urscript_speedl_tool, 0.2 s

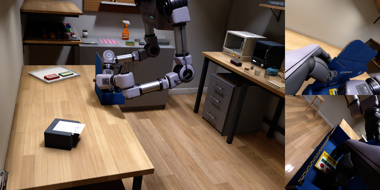R -144 646 1468, -13 99 -8, 33 -3 -94, 56, tips 15 12 124, 24 83 125, 5 83 125, -12 43 56, -28 40 51. L -174 514 1352, -20 36 91, 97 -7 23, 2, tips 15 -40 123, 21 -57 125, 5 -57 124, -12 -43 56, -28 -40 50. Base. Camera 1485, 4 40 92, 99 -11 0

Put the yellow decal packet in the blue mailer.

speedl(in_tool([-0.002, 0.001, -0.022, -0.02, -0.02, 0.00]), a=5) # right
rq_move(110) # right
set_thumb([0.000, 0.000, 0.000]) # right
set_index([0.000, 0.000, 0.000]) # right
set_middle([0.000, 0.000, 0.000]) # right
set_ring([0.000, 0.000, 0.000]) # right
set_little([0.000, 0.000, 0.000]) # right
speedl(in_tool([0.000, 0.000, 0.000, 0.00, 0.00, 0.00]), a=5) # left
rq_move(255) # left
set_thumb([-0.010, 0.027, 0.014]) # left
set_index([0.000, -0.016, 0.007]) # left
set_middle([0.000, -0.012, 0.010]) # left
set_ring([0.000, 0.000, 0.000]) # left
set_little([0.000, 0.000, 0.000]) # left
set_base([0.000, 0.000, 0.00])
